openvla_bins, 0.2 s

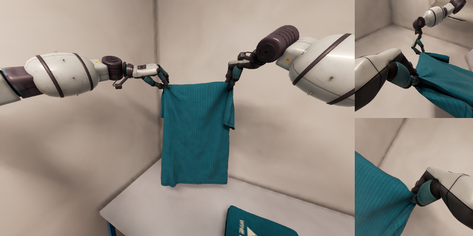R 270 -174 616, -6 66 75, -9 -75 65, 0, tips 21 48 154, 30 63 155, 4 59 153. L -66 -173 633, 59 41 70, -79 48 39, 0, tips 24 -48 154, 31 -67 156, 6 -60 153. Base. Head 17 14. Camera 785, 0 -97 -25

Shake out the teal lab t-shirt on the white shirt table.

130 128 128 128 128 128 0 128 128 128 128 128 128 128 128 128 126 128 128 128 128 128 0 128 128 128 128 128 128 128 128 128 128 128 128 128 128
